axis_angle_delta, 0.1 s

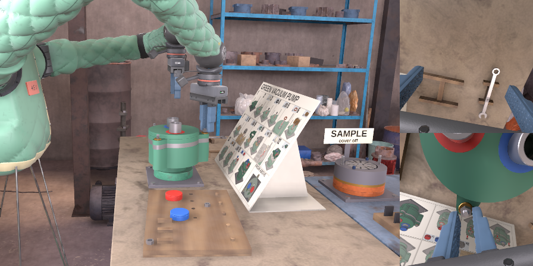R 668 -181 148, 0 0 -100, -55 83 0, 17. L 593 121 207, 0 0 -100, -6 100 0, 110. Camera 508 -1324 389, 12 97 -22, 99 -11 3

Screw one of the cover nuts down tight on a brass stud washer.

right position: -0.2 0.2 0.1; rotation: -0.01 -0.01 1.00 28.0; gripper: 0.8
left rotation: -0.95 -0.23 -0.23 0.1
